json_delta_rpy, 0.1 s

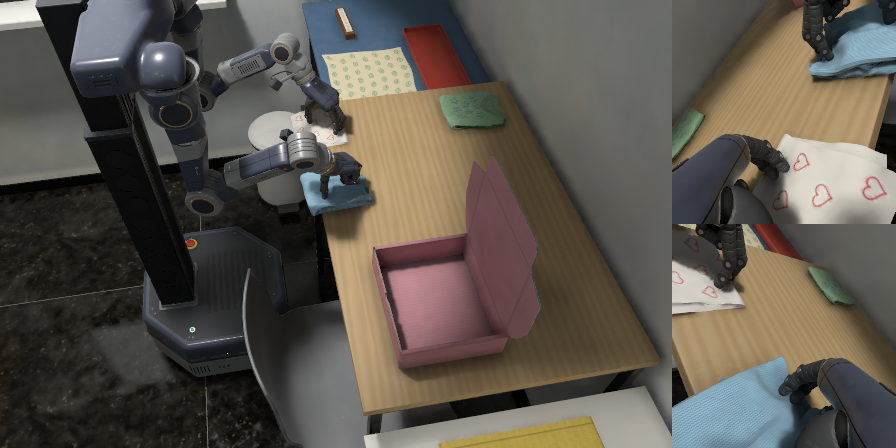R 423 -200 882, 1 0 -100, 85 53 1, 76, tips 14 0 125, 23 91 126, 6 90 125, -10 41 60, -21 40 54. L 422 45 876, 1 -1 -100, -79 61 -2, 73, tips 15 -3 124, 24 -90 125, 7 -91 126, -10 -40 66, -21 -39 60. Base. Camera 257 -1221 1996, 10 62 -78, 99 -17 -1

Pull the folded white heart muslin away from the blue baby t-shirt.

{"right": {"grip": 0.86, "thumb": {"thumb_x": 0.0, "thumb_y": -4.3, "thumb_z": -0.1}, "index": {"index_x": 0.0, "index_y": 5.0, "index_z": 0.0}, "middle": {"middle_x": 0.0, "middle_y": 5.0, "middle_z": 0.0}, "ring": {"ring_x": 0.1, "ring_y": -0.3, "ring_z": 2.3}}, "left": {"grip": 0.75}}
